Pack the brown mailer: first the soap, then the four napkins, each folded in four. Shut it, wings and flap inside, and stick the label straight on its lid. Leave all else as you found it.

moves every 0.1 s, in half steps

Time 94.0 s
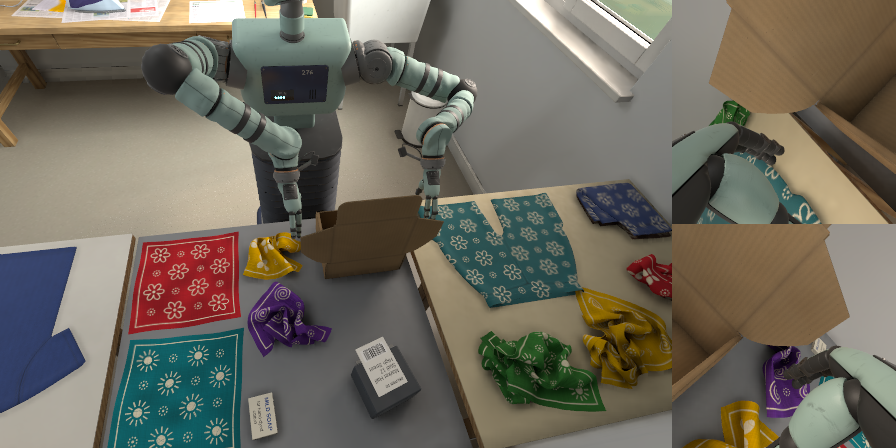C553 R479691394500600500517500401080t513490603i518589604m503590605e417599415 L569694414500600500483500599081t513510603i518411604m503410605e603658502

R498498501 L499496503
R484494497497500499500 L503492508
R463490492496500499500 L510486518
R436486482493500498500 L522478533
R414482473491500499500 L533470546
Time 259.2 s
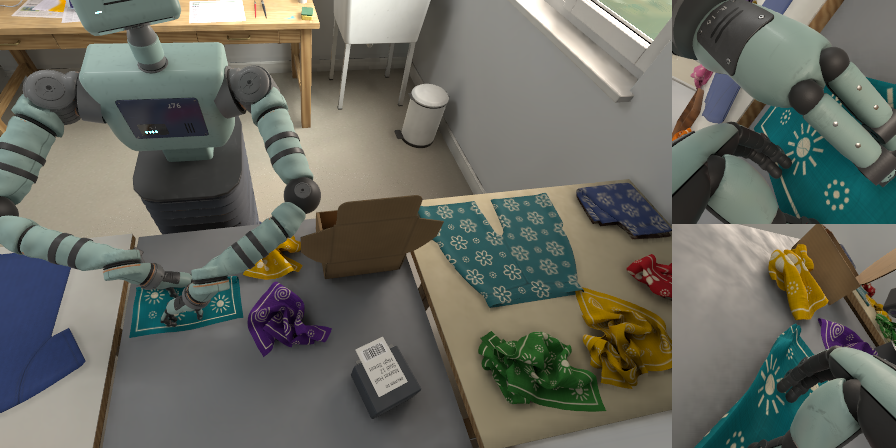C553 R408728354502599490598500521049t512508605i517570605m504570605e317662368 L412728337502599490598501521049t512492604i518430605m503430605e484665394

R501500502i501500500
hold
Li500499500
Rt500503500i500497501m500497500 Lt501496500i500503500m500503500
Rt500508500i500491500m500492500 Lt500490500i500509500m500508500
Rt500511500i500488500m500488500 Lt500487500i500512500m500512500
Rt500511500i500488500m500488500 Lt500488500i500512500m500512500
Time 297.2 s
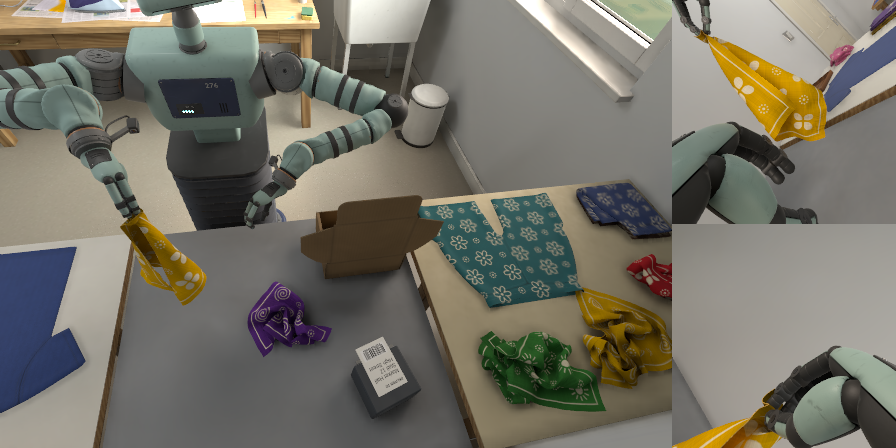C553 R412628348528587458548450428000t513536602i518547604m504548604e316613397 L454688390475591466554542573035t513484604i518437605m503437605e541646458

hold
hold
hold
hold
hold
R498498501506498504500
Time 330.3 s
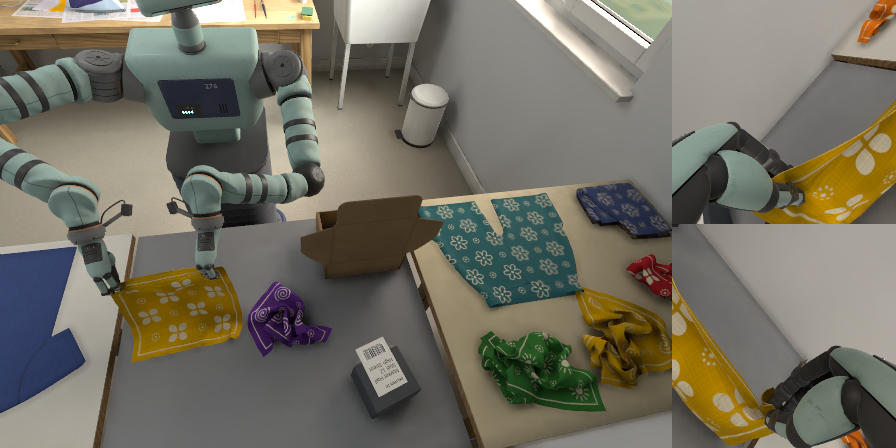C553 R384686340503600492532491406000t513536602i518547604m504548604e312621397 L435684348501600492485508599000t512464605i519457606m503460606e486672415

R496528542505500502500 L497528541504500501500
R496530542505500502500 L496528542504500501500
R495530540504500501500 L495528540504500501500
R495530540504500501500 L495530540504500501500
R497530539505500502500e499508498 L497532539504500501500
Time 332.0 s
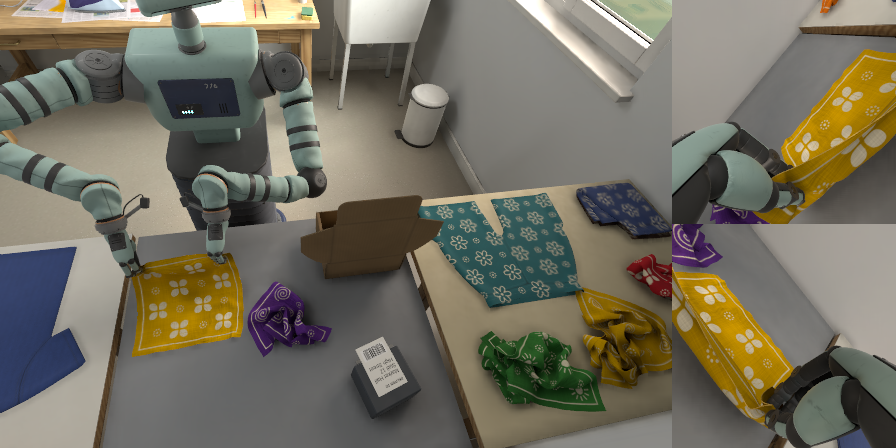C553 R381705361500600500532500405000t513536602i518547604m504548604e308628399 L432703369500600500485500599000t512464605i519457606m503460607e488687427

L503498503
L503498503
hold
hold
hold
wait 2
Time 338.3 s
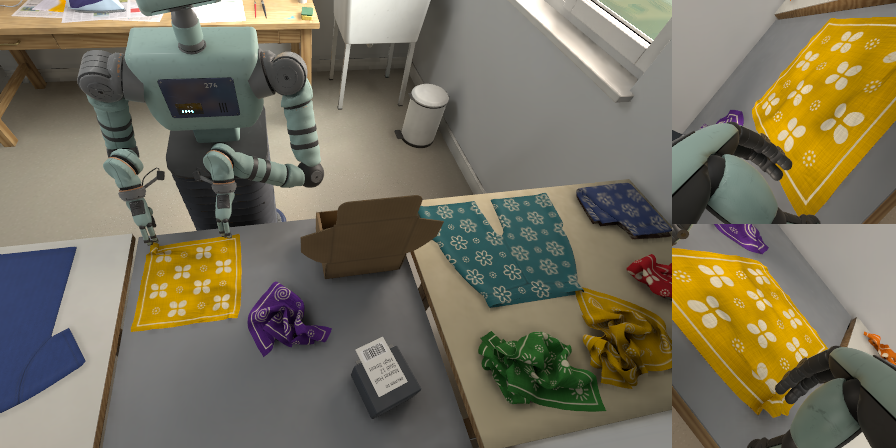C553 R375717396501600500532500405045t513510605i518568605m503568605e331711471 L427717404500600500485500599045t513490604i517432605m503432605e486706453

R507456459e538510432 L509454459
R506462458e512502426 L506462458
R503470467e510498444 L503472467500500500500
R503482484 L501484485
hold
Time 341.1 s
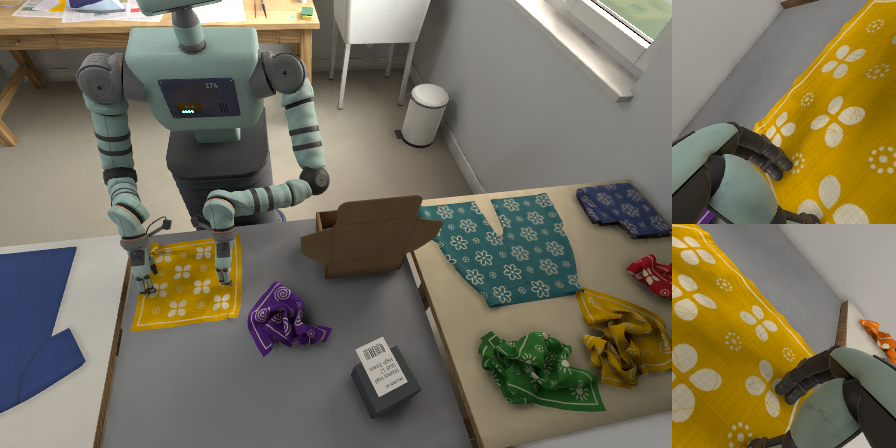C553 R382728363500600500516500401041t513512605i518566605m503566605e339711443 L431728371500600500484500599041t513488605i517434606m503434605e490694435

Rt500511500i500488500m500488500 Lt500488500i500512500m500512500
Rt500511500m500490500 Lt500489500i500511500m500510500
Rt500504500i500494500m500495500 Lt500497500i500502500m500501500
Rt500504500i500496500m500496500 Lt500493498i500505498m500502499
Rt500500499i500498500m500499500 Lt501490497i500507498m500504499
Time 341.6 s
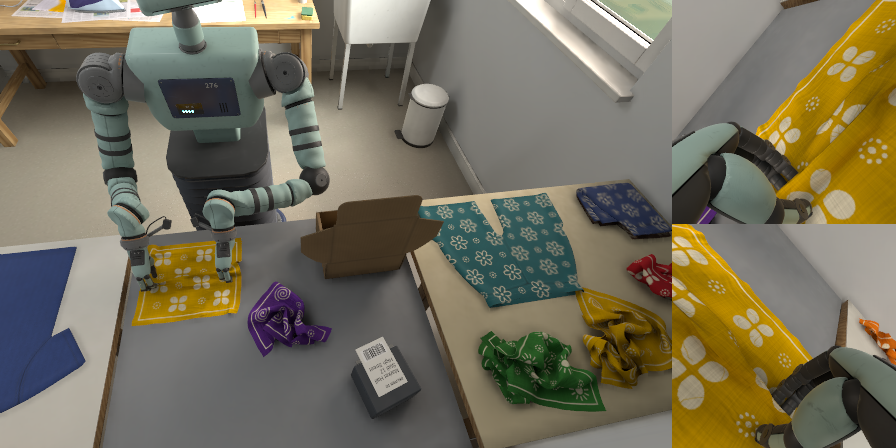C553 R382728364500600500516500401017t513523605i518553606m503553605e339711443 L431728372500600500484500599017t513476604i517446605m503445605e490694435

Rt500505499i500496499m500498500
Rt501510498i500493498m500497499
Rt501510498m500496499
Li500501500m500501500
Ri500497499 Li500501500
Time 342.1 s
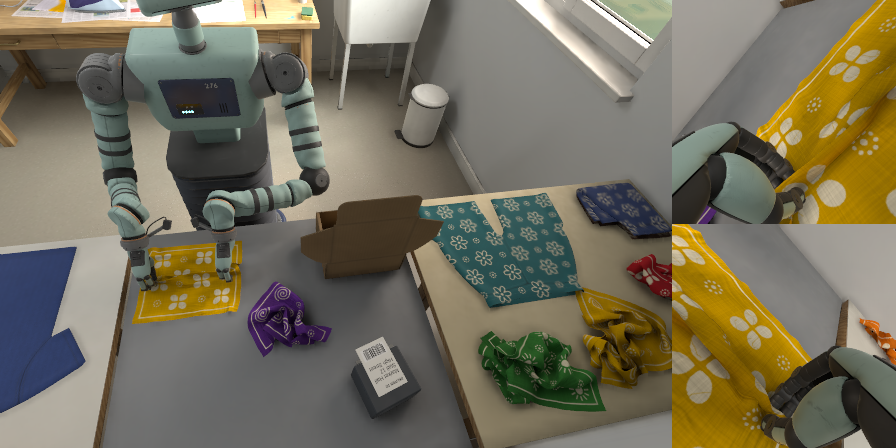C553 R382728363500600500516500401004t514531603i518547604m503549604e339711443 L431728371500600500484500599002t514466602i517453604m503451604e490694435

Rt500501500i500499500m500499500 Lt500499500i500502500
Rt499498500 Lm500501500
Rt499497501i500501501m500500501 Lt500500501i500500501
R501496502t499497501 L501496502t499502501m500500501
R501494502t500497501i500502501 L501494502i500499501
L501494502t499502501
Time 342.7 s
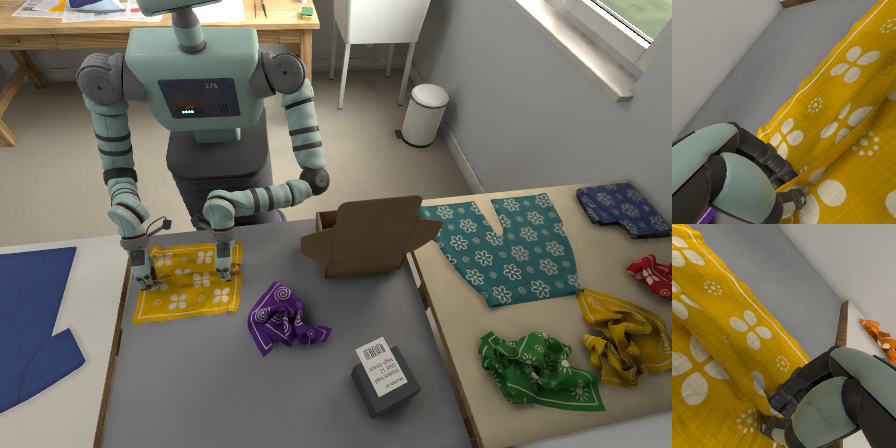C553 R382728363500600500516500401005t513530604i518547605m503548605e339711443 L431728372500600500484500599003t513468603i517453605m503451605e490694435

Lt500502501i500499500
Lt500502501
Lm500501500
Rt500501500i500499500 Lt500500501i500501501m500502501
Rt500505499i500496499m500498499 Lt500497501i500503501m500504501
Rt500508498i500495498m500497499 Lt500496500i500504500m500505500
Ri500495498 Lt500495500i500506499m500506499
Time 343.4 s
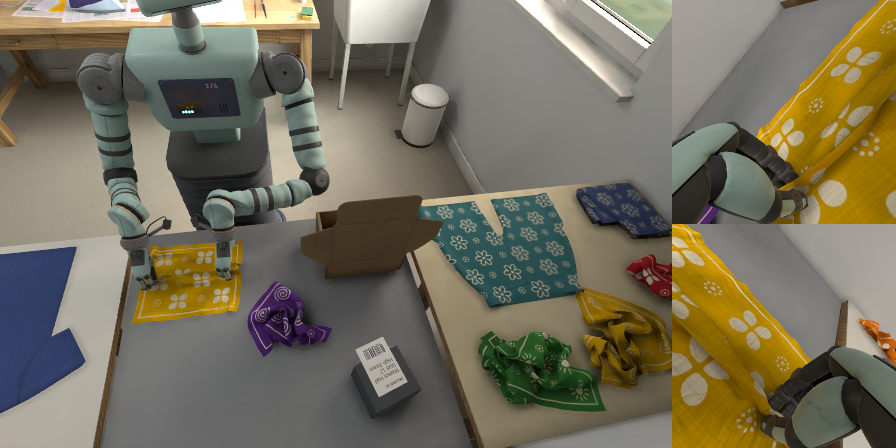C553 R382728363500600500516500401001t513532603i518545604m503547605e339711443 L431728372500600500484500599001t513468605i517455606m503455606e490694435

Rt500505498 Lt500495500i500506499m500506499
Lt500495500m500505500
Rm500499500 Lt500493499i500506498m500505499
Lt500493498i500505499m500502499
Lt500488496i499508497m501503498
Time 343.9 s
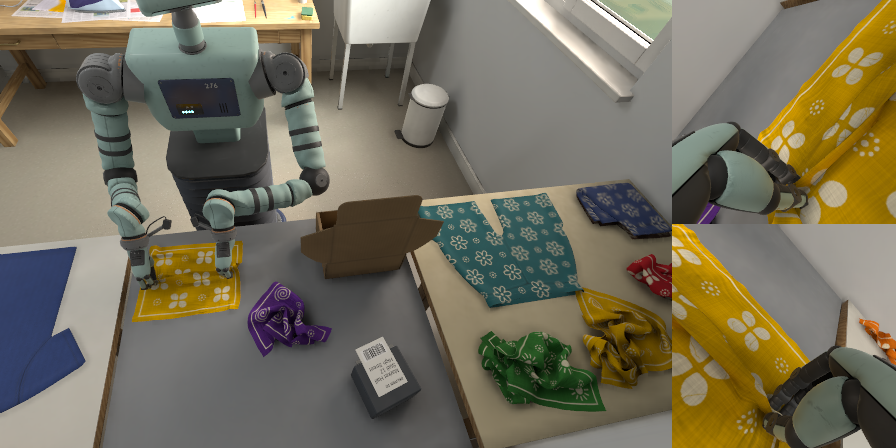C553 R382728363500600500516500401000t513533603i518545604m503546605e339711443 L431728372500600500484500599000t513467606i518456606m503460606e490694435

Lt500485495i498510496m501504498
hold
hold
R500484500 L500486500
R499470498 L500472500e500490489
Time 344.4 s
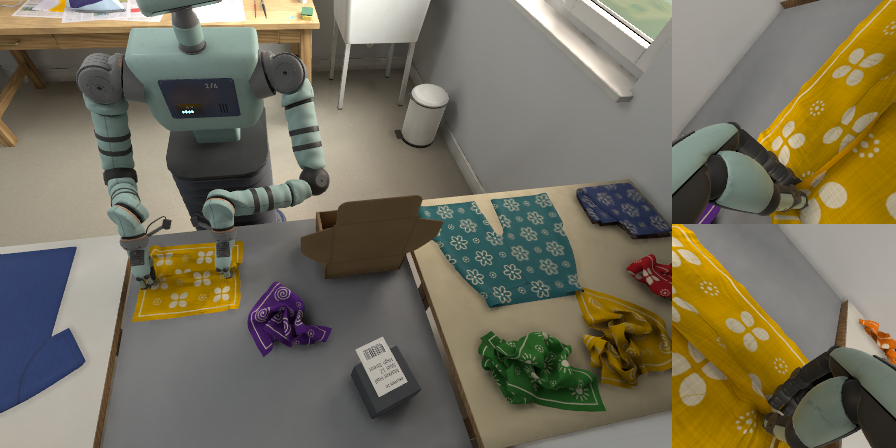C553 R382727363500600500516500401000t513533603i518545604m503546605e339711443 L431727371500600500484500599000t513468606i517457605m504460605e490694435

R501466497m500499499 L501466497
R502468499 L501468497
R502468499e507496483 L499468498
R501470497 L500470500
R500480500 L500480500
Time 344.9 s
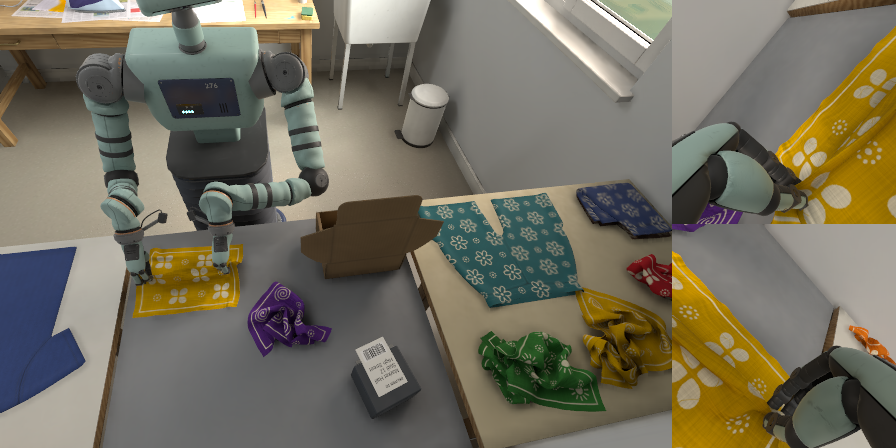C553 R382719362500600500516500401000t513533603i518545604m503545604e342710439 L431719371500600500484500599000t513468606i517457605m504460605e489692432

hold
R501496502
Li500509497
R501494502 L501494502
R498484501 L501482502
R497468499e497492478 L500468500
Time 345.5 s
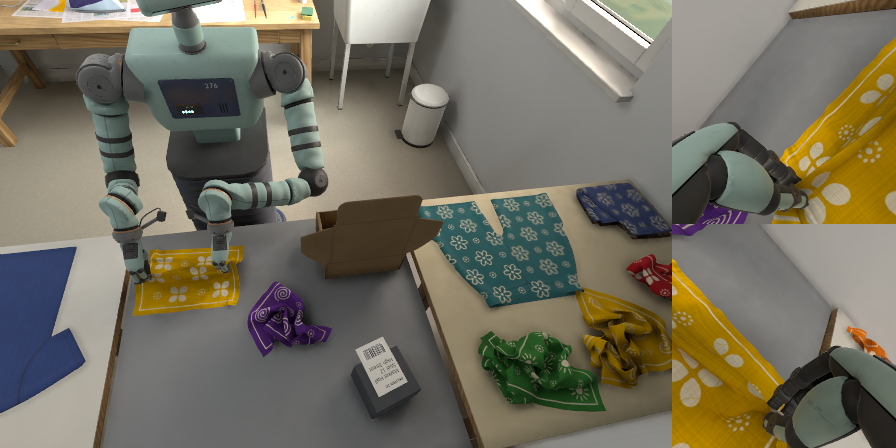C553 R382717362500600500516500401000t513533603i518545604m503545604e343710438 L431716370500600500484500599000t513468606i518457606m504460605e489692432

R499452496e492486465 L501454496
R498442494500502500500e510486463 L499444492
R499444490e524486464 L500442487500502500500
R502448487e513482457 L501446485
R505450477e501474449 L504450475
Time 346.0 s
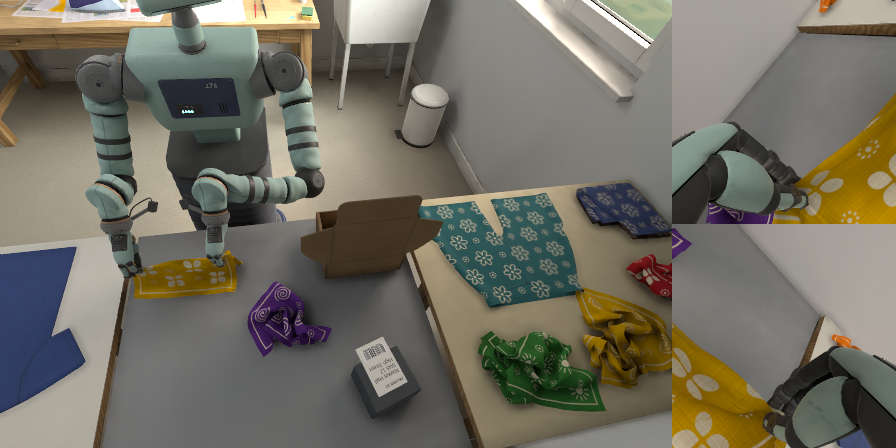C553 R382703359500600500515500401000t513533603i518545604m503545604e345706429 L431703367500600500485500599000t513468606i518457606m504460605e486688427

R505452466e509472446 L505452466
R506456458e516468448 L506456458
R508462451e514466449 L508464451
R509472448 L507474449
R507484449 L507484449
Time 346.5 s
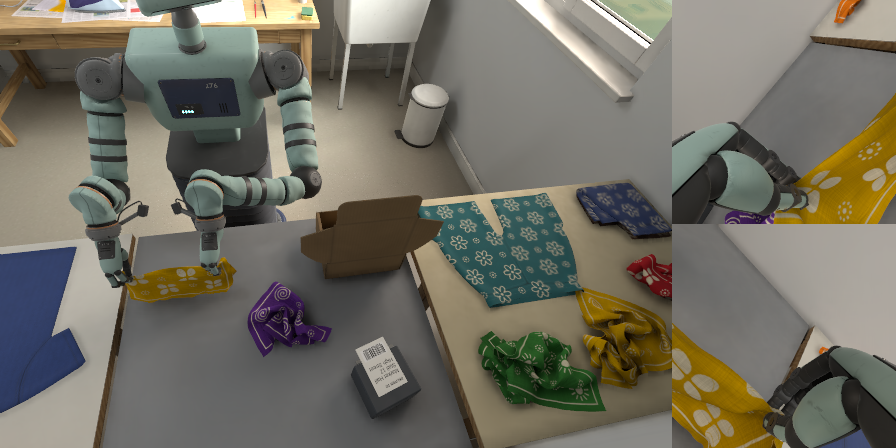C553 R384694348500600501515501401000t513533603i518545604m503545604e348697415 L433694356500600501485499599000t513468606i518457606m504460605e484679419

R506490449498500501500 L509490448
R507492449 L510492450
R507494449 L507492449
R509494448 L507494447
R509494446 L509494446
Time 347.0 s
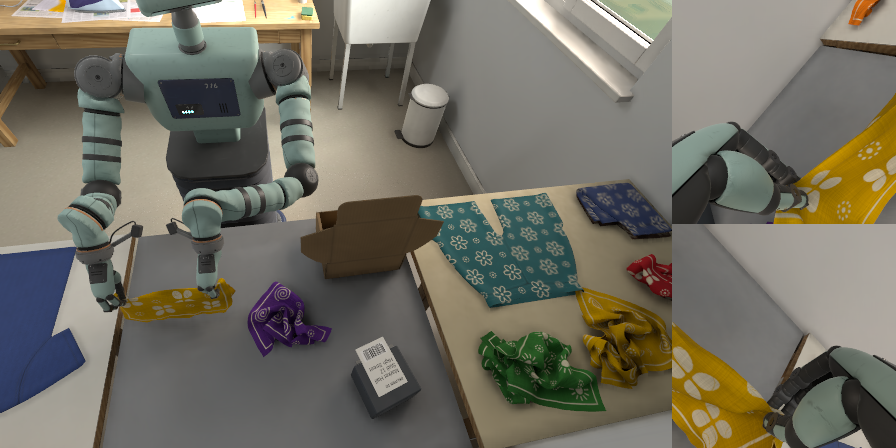C553 R386692332500600501515501401000t513533603i518545604m503545604e348689406 L435692339500600501485499599000t513468606i518457606m504460605e481671413

R508496444 L511494445
R509496442 L510496444
R510496444 L510496444
R507496453 L509496452
R505496466 L506496468
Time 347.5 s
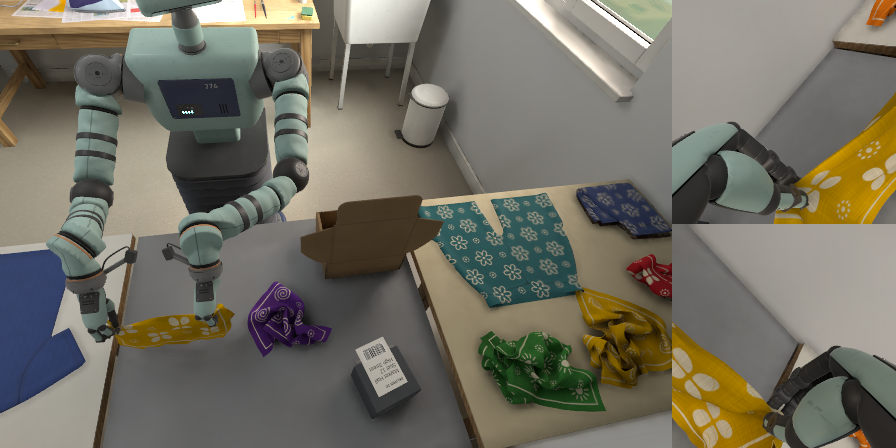C553 R389692316500600501515501401000t513533603i518545604m503545604e351678397 L438692324500600501485499599000t513468606i518457606m504460605e475661408

R503496484 L504496486
hold
hold
hold
hold
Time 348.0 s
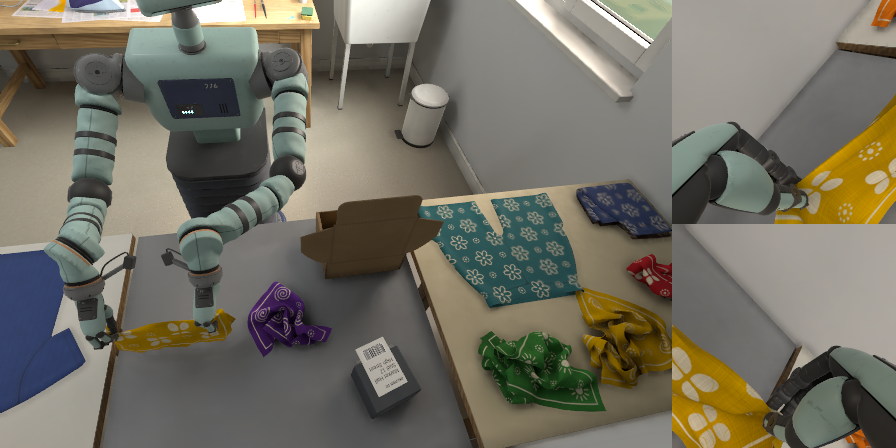C553 R389692314500600500515500401000t513533603i518545604m503545604e351677396 L438691322500600500485500599000t513468606i518457606m504460605e474660407

hold
hold
hold
hold
hold
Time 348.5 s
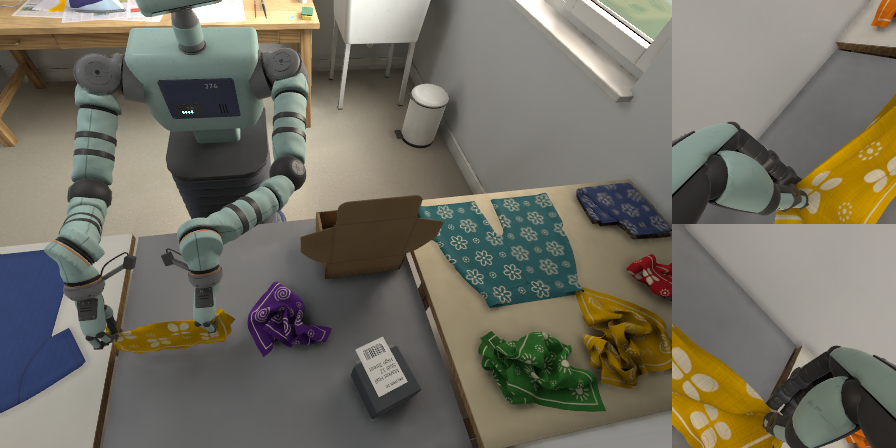C553 R389692314500600500515500401000t513533603i518545604m503545604e351677396 L438692322500600500485500599000t513468606i518457606m504460605e474660407

hold
hold
hold
hold
R499504509 L499506509
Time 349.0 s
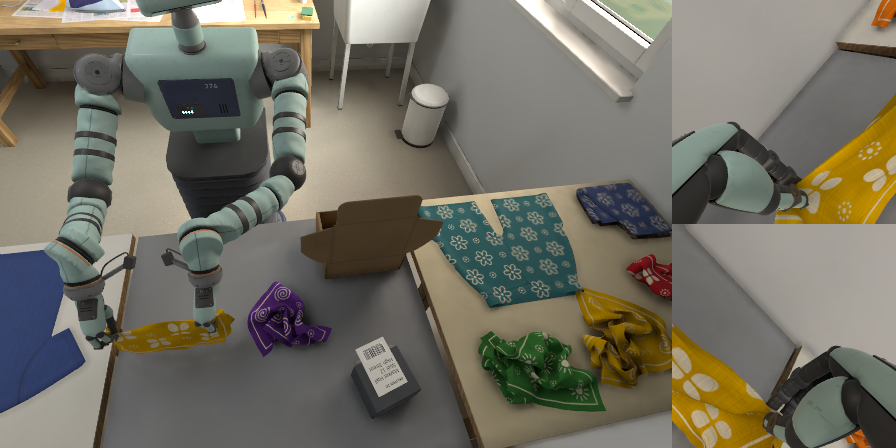C553 R389692314500600500515500401000t513533603i518545604m503545604e351677396 L438692322500600500485500599000t513468606i518457606m504460605e474660407

R499514515 L498516513
R499524522 L499524522
R497528527 L497526529
R496526531 L497526533
R495522535 L497522535e517522511
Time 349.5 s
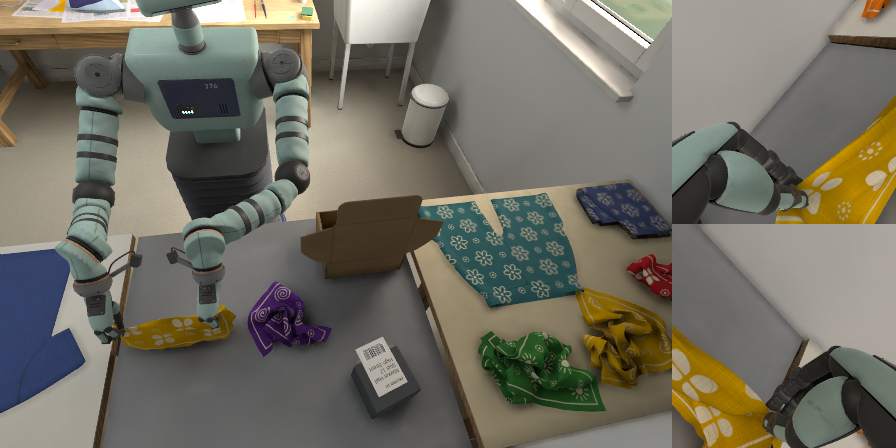C553 R388698318500600500515500401000t513533603i518545604m503545604e349684401 L437698326500600500485500599000t513468606i518457606m504460605e477667411

R494518538 L496516537
R495514540 L495512540
R496510544 L494512544
R497510546 L495512546
R494510544e485522524 L494510544
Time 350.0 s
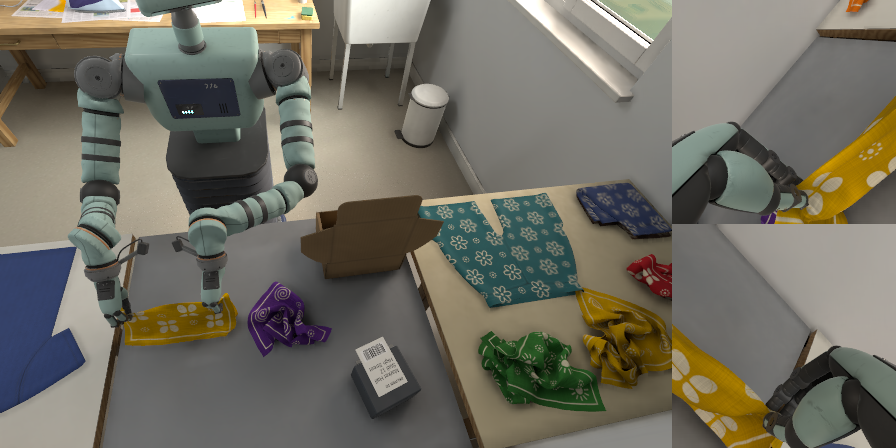C553 R387703330500600499515499401000t513533603i518545604m503545604e346692409 L436703338500600500485500599000t513468606i518457606m504460605e482675415

R494512542 L494512542
R496514542 L494514542
R495514540 L496516542
R495516540 L495516540
R495518540 L495516540
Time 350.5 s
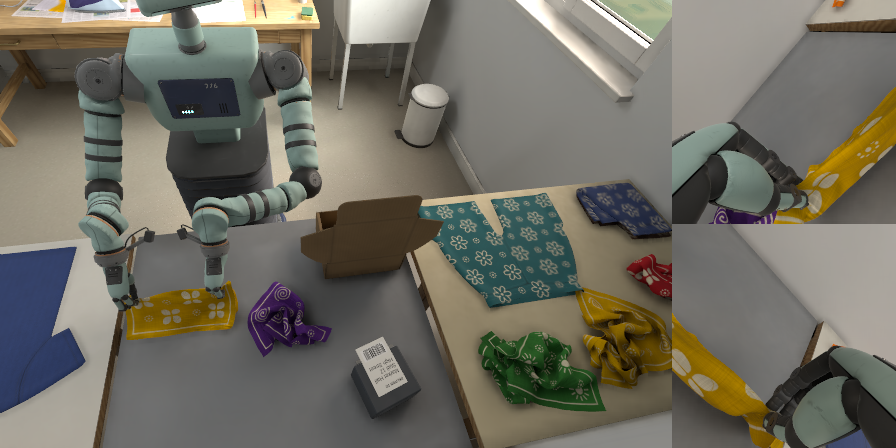C553 R385707340500600499515500401000t513533603i518545604m503545604e342699417 L434707348500600500485500599000t513468606i518457606m504460605e484682421

R495518540 L495518540
R495518540 L495518540e508518518
R495520540 L495520540e508516516
R494520538 L496520537
R494520538 L496520537
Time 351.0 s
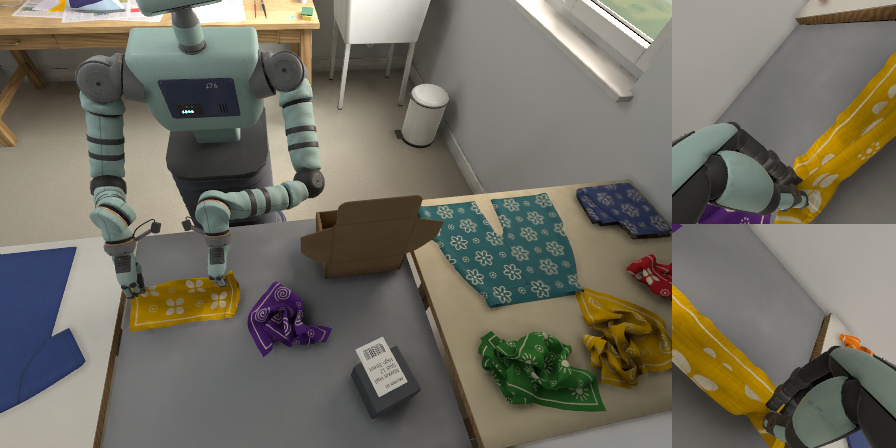C553 R383714352500600500515500401000t513533603i518545604m503545604e339704427 L432714359500600500485500599000t513468606i518457606m504460605e487688427

R496520537 L494520538
R496520537 L494520538
R494520538 L495520540
R495520540 L497520539
R495518540 L494518538
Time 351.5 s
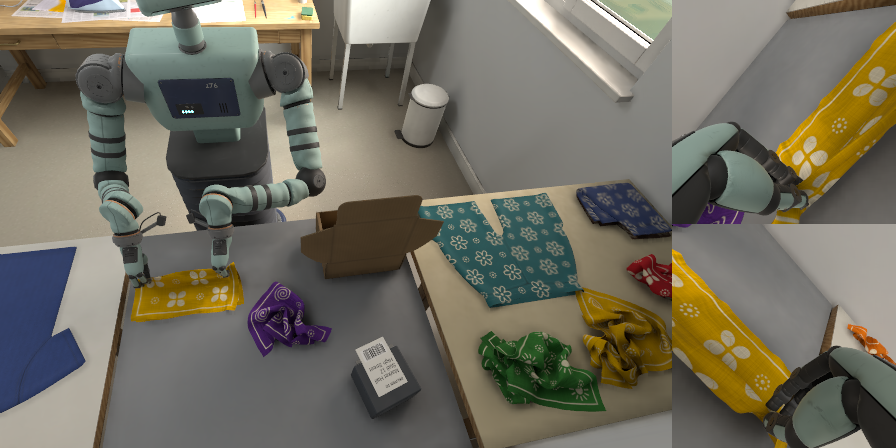C553 R382720362500600500515500401000t513533603i518545604m503545604e335708437 L431720369500600500485500599000t513468606i518457606m504460605e488694434

R495518540 L495518540
R494516538 L495516540e507514519
R496512531 L496514531
R499508522e488500515 L497508522
R500504513 L498502513
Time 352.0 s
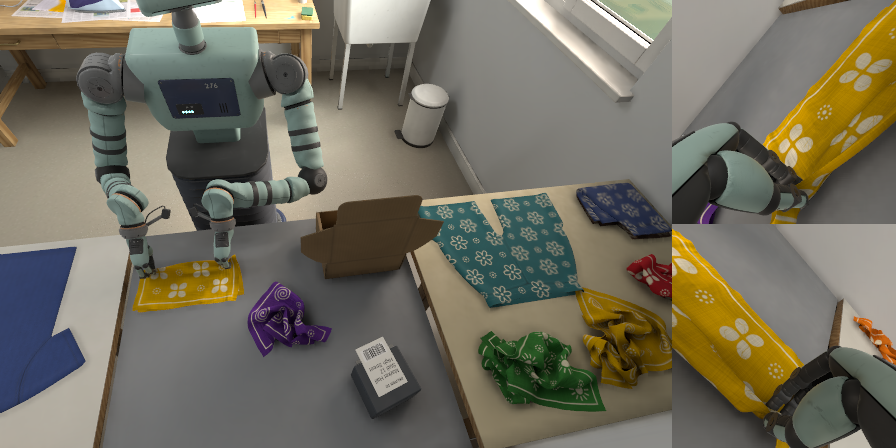C553 R380725370500600500515500401000t513533603i518545604m503545604e332710445 L429725378500600500485500599000t513468606i518457606m504460605e488698439

hold
hold
hold
R499498504t500502500i499499500m500501501 L501498504t500487496i499506498m500501499
R498498507t500493501i500508501m500509501 L500500506t500500499i500494501m500490501
R499498509t500483502i500517502m500517502 L499498509t499514499i500482500m500480500
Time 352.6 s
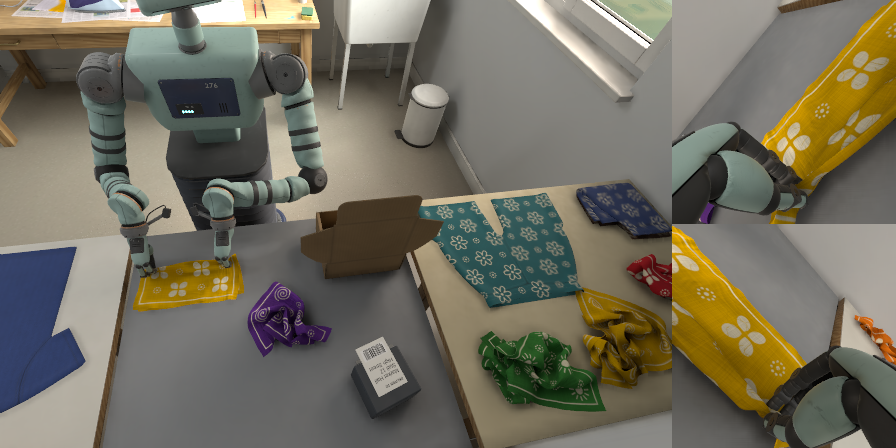C553 R380725371500600500515500401001t513533603i517546604m503547605e331710446 L429725379500600500485500599000t513467606i518457606m504459605e489698440

R500498511t500480502i500520501m500515501 L498496511t499520499i500478500m500477500
R500496511t500485501m500513500 L500498511t500519499i500481499
R500496511 L500498511t500511499m500490500
R498498513 L500496513i500496499
R498498513 L498496513m500498500
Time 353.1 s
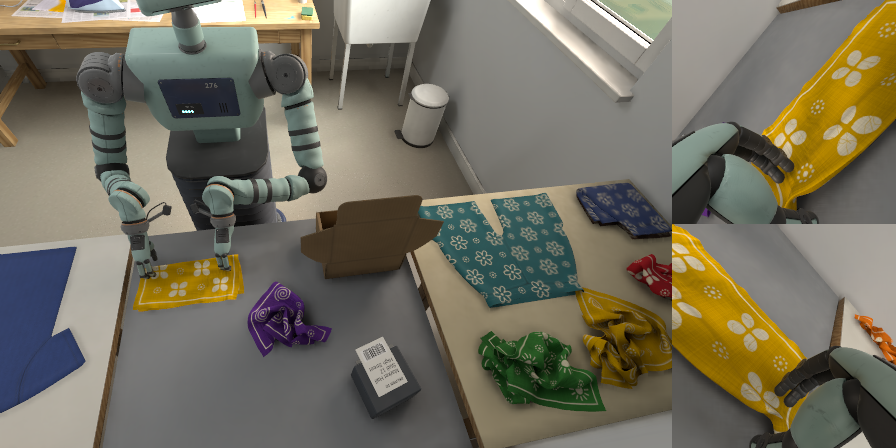C553 R380725374500600500515500401038t513514605i517565605m503564605e331710449 L429725381500600500485500599039t513486605i518435606m503436606e488700442

R498496513 L498496513
R500496513 L498496513
R500496511 L500496511
R499496509 L499496509
R499492509 L499494509
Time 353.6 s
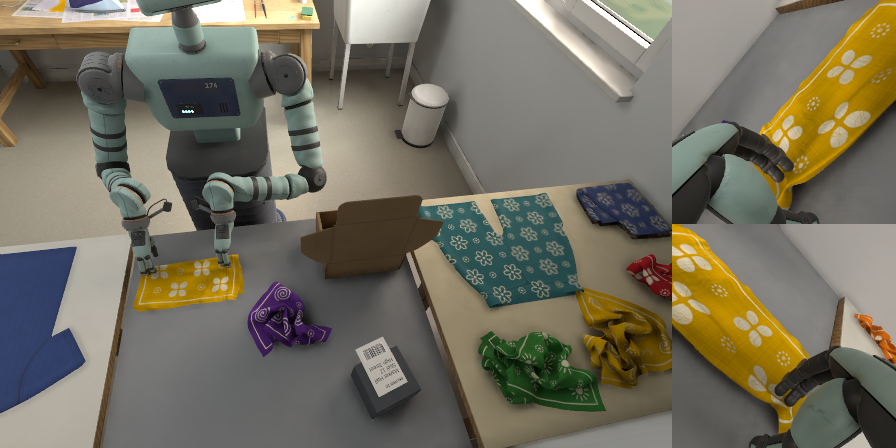C553 R379725377500600500515500401040t513513605i517566605m503565605e330710451 L428725384500600500485500599040t513487604i518434605m503435606e488701443

R500488511 L500488511
R499482509 L501482508
R499476509 L501476508
R500466506 L498466507
R500460506 L500460506e485500495
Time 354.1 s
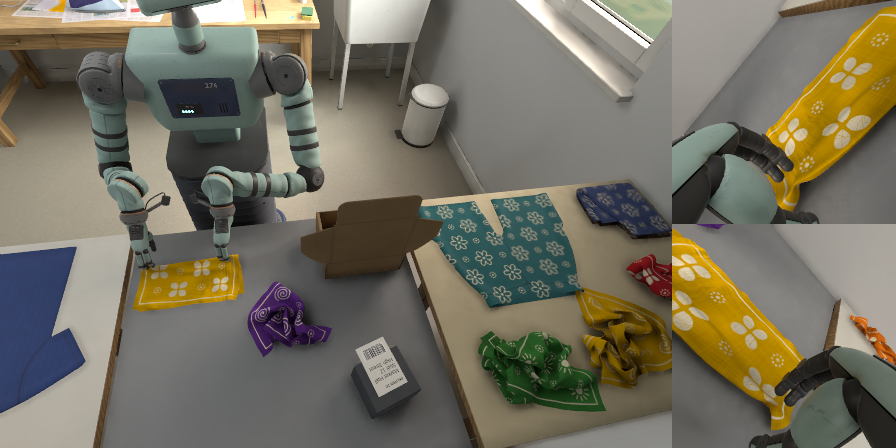C553 R379721379500600500515500401040t513513605i517566605m503565605e332711451 L428721386500600500485500599040t513487604i518434605m503435606e486702444

R499472504 L499472504
R501488502
hold
L501498502
Rt500498500i500502500m500502500 Lt500502500i500498500m500497500
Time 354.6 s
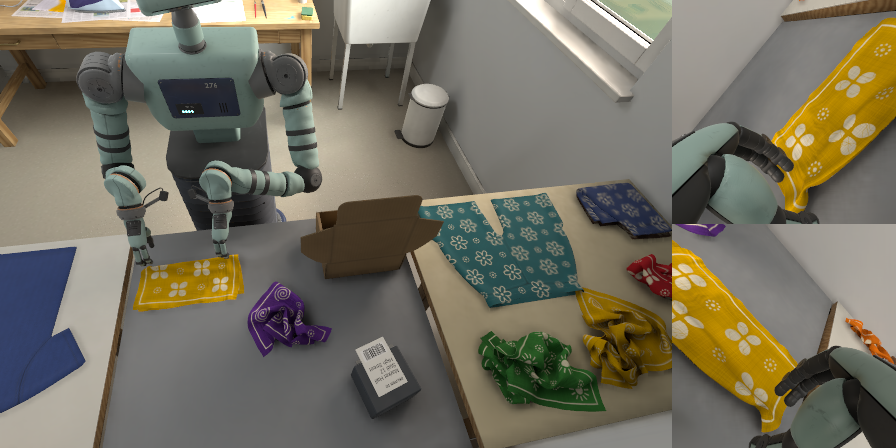C553 R379717379500600500515500401040t513513605i517566605m503565605e334711450 L428717387500600500485500599040t513487604i518434605m503434606e484702444

R503496501500494500500t500495500i500505500m500505500 L501496496500508500500t500505500i500495500m500495500
R504494501500486500500 L500494487500516500500
R508494497500476500500 L501494478500524500500t500503500
R509494497500470500500 L499494473500530500500
R511492496500466500500 L498494471500532500500
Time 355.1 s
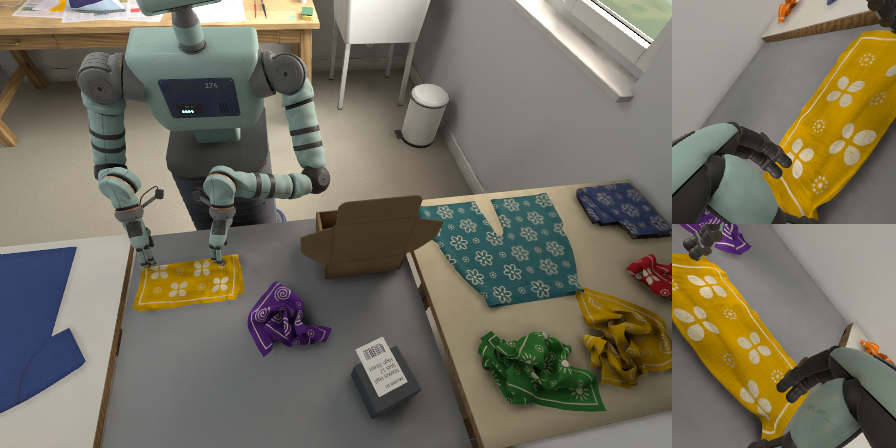C553 R380716378500600500531500405049t513509605i517570605m503570605e331710447 L428716382501600500502500600049t513492604i518430605m503430606e491697439

R513492495500466500500 L498492471500532500500
R513494495500466500500 L497492473500534500500
R514494497499466498500 L495494474501534502500
R514494497499468498500 L493496475499532503500
R514496497500468500500 L493496475498532501500
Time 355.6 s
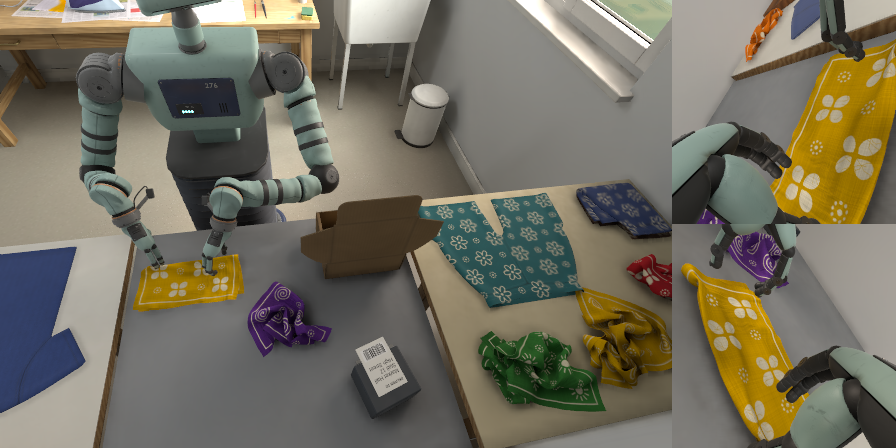C553 R385715376500600500562500422049t513509605i517570605m503570605e325706441 L426715373501600500536500593049t512492604i518430605m503430606e497689432

R516496497500466500500 L492494477500534500500
R516496497500466500500 L492494477500534500500
R518496498500468500500 L492496477501532502500
R518496498500468500500 L491496480499532503500
R518496496500466500500 L489496481498534501500
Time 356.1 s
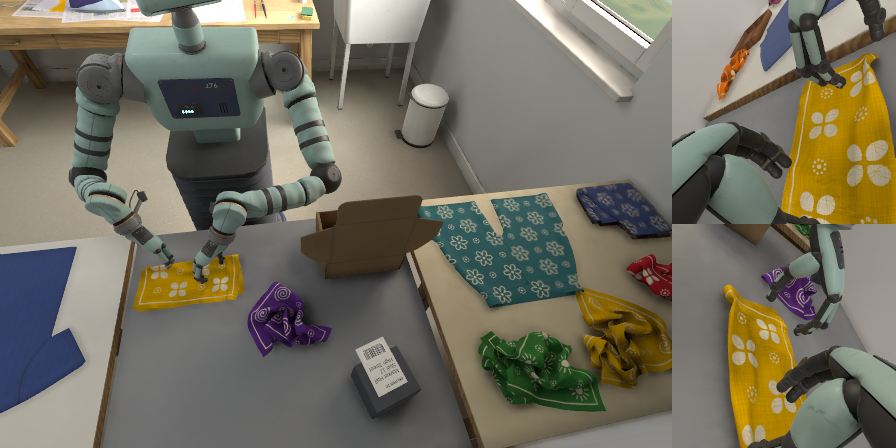C553 R389715375499600500584500445049t513509605i517570605m503570605e322702434 L424715366500600500563500577050t512492604i518430605m503430606e498683427

R518498498499466498500 L488498483500534500500
R520498497497470499500 L486498484497532499500
R522498497496472501500 L482498485496528499500
R527500497496472501500 L478500485496528499500
R531502498496472499500e526500478 L475502483495528498500
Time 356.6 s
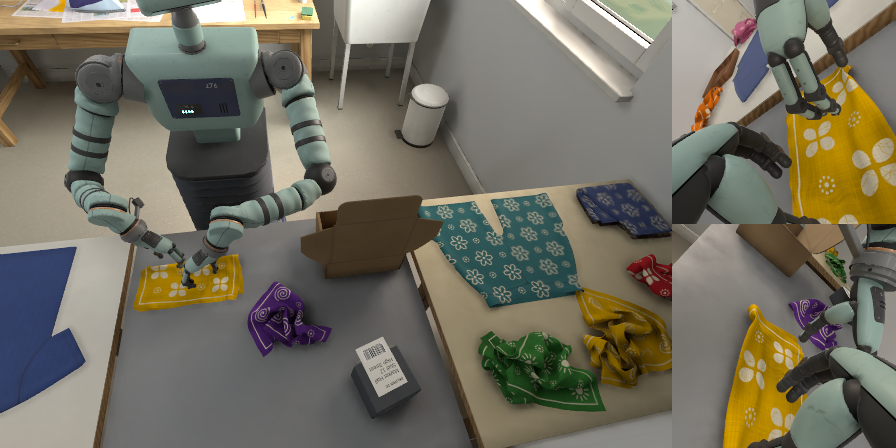C553 R395715374499600497595500469049t513509605i517570605m503570605e324699427 L420715362501600498581500558050t512492604i518430605m503430606e494679422

R533504497496472499500 L473504482495528498500
R533506497494472500500 L471506483495528498500
R533506497494472500500 L471506485495528498500
R531506498496472501500 L473506488495528498500
R525508500496472501500 L478508491496528499500
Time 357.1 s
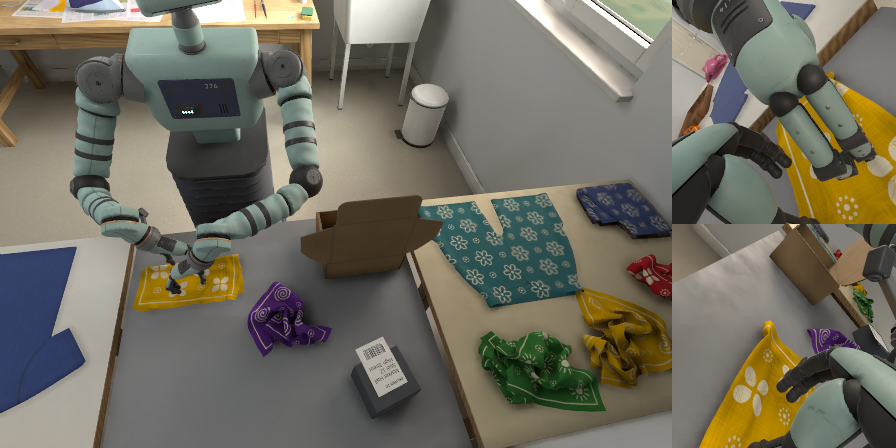C553 R403718372500600493600499496049t513509605i517570605m503570605e331699421 L412718357502600493594500534050t512492604i518430605m503430606e485676417

R520510502494474500500 L483510493496528499500
R513510500494476500500 L488510496495524498500
R507510502496480501500 L494510500495518498500
R503514501498490501500e513504502 L499514503497510499500
R501518502 L501518502
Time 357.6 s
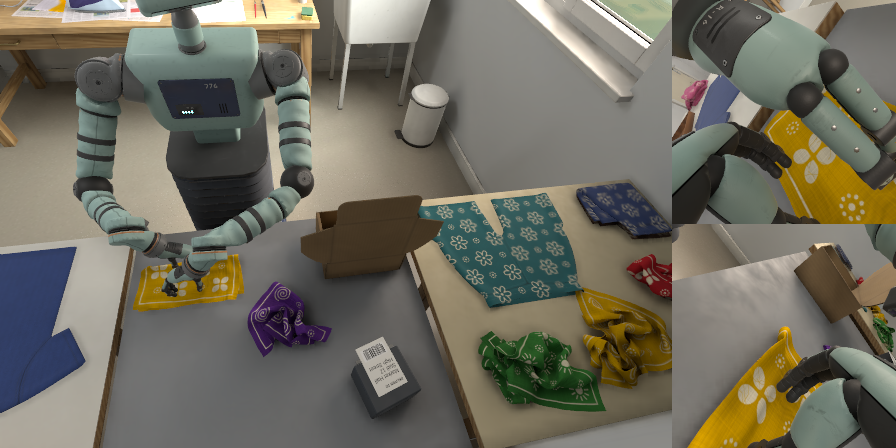C553 R407722372502599490599500515049t513509605i517570605m503570605e334698419 L409722355502599490599500515050t512492604i518430605m503430606e479676416

R501522504500500500500 L501520502
R501522504 L501522504
R501520502 L501520504
R501514502 L503514501
R501504502
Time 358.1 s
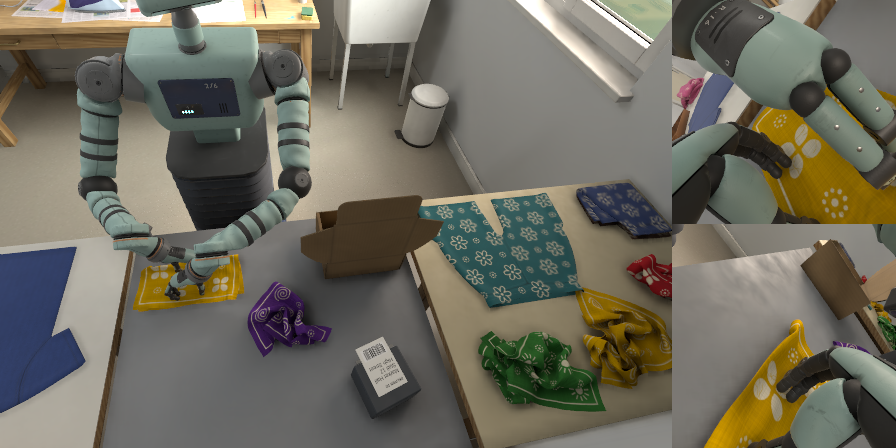C553 R407728372502599490599500515049t513508605i517570605m503570605e335700422 L409728355502599490599500515050t512492604i518429605m503430606e477678417

L501500502
R500500500
hold
Rt500504500i501497500m500497500 Lt500496500i500503500m500503500
Rt500510500i500492500m500492500 Lt500491500i500509500m500509500
Rt500513500i500488500m500488500 Lt500487500i500513500m500512500
Rt500512500i500488500m500488500 Lt500488500m500513500
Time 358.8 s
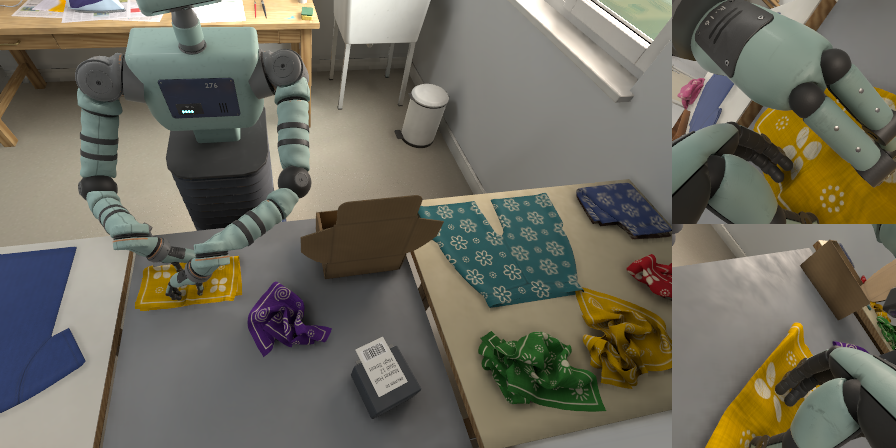C553 R407728372502599490599499515037t512515605i517565605m503563605e335700422 L409728355501599489599500515037t512485605i518435605m503437606e477678417

Rt500511500i500488500m500488500 Lt500489500i500512500m500511500
Rt500501500i500498500m500499500 Lt500492500i500505500m500506500
Rt501506498i500495499m500498499 Lt500496500i500505500m500504500
Rt501510497i500493498m500497499 Lt500497500i500505500
Lt501497499i500504499m500503499
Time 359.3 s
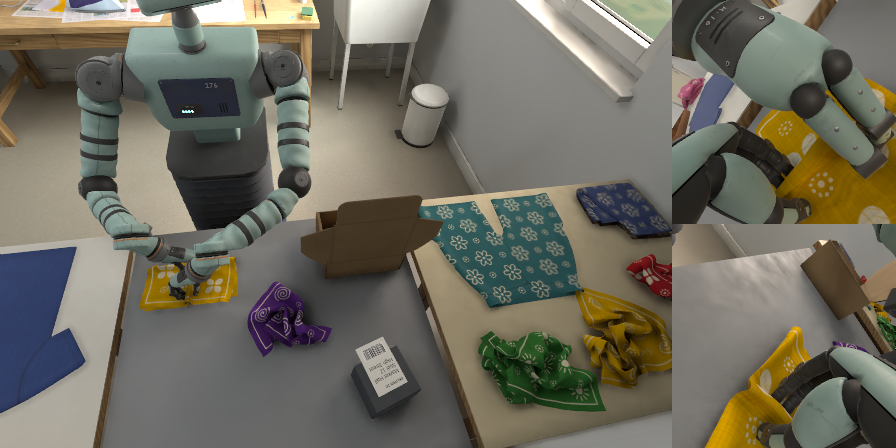C553 R407728372502599490599500515016t513526603i517555605m503555605e335700422 L409728355502599489599500515016t512475605i518445605m503447606e477678417

Lt501492498i500506499m500505499
Lt501491497i500506498m500505498
Ri500498500m500499500
Rt500501500 Lm500502499
Rt500501500i500498500m500499500 Lt500499500m500501500
